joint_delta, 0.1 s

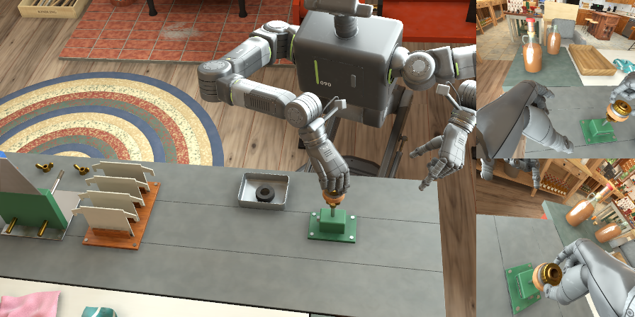R joints 114 9 -83 87 -90 65 -159, 495 132 193, 0 0 -100, 50 87 0, 24, tips 15 20 124, 15 74 125, 6 44 74, -10 41 66, -22 39 59. L joints 63 115 -36 137 95 -41 80, 402 317 232, 31 -59 -74, -89 -46 0, 62, tips 14 6 125, 15 -99 126, 6 -43 74, -10 -41 66, -22 -39 59. Torso joints 169. Camera 1373 434 1329, -56 -37 -74, -45 89 -10

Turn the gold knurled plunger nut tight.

R500500500501500500500483t503536488i505465487m500500498r500500498l501500498 L500500500500500500500500t500500500m500500499r500500499l500500500
